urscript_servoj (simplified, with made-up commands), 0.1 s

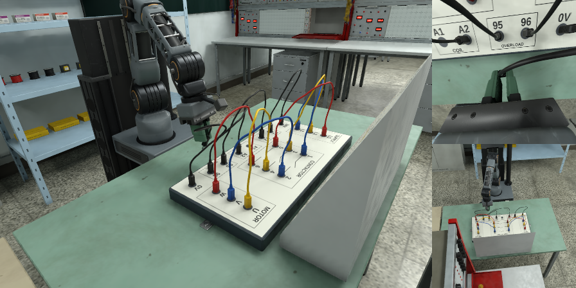R joints 17 1 121 4 48 -25, 424 -100 103, 18 1 -98, 8 -100 1, 12. Torso joints 341. Base. Camera 906 -589 431, -59 66 -46, 76 64 -5
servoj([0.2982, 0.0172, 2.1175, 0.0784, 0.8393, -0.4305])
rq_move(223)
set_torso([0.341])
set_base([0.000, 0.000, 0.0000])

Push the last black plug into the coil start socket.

servoj([0.1645, -0.0447, 2.2045, 0.0596, 0.6789, -0.1793])
rq_move(255)
set_base([0.000, 0.000, 0.0003])
